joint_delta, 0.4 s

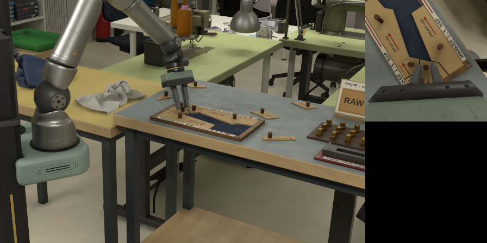R joints -6 22 2 112 -32 52 115, 502 -26 36, 3 -40 -91, -100 -7 0, 24. Torso joints 454. Base. Camera -418 -1799 768, 43 82 -37, 89 -45 2

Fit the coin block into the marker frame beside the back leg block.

R491452535518481480383500
